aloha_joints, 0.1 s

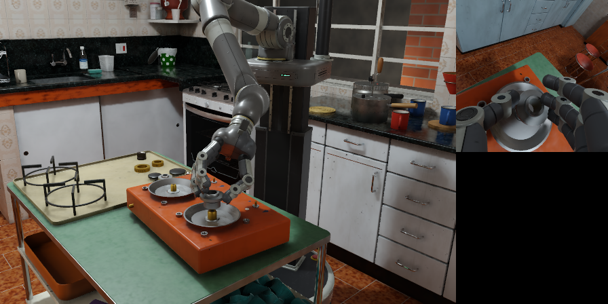R joints 14 71 44 91 48 -47 13, 840 184 153, 80 6 -60, 33 -88 35, 32, tips 0 -32 176, 30 24 177, 0 24 177, -30 36 179. Torso joints 942. Base. Camera 1651 640 545, -84 -44 -31, -47 88 1
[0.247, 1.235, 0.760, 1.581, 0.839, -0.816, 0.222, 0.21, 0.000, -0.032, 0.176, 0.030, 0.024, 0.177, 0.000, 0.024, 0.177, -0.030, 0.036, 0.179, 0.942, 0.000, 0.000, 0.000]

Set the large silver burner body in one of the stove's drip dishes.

[0.245, 1.242, 0.758, 1.576, 0.833, -0.816, 0.225, 0.12, 0.000, -0.022, 0.173, 0.030, 0.024, 0.177, 0.000, 0.024, 0.177, -0.030, 0.022, 0.176, 0.942, 0.000, 0.000, 0.000]
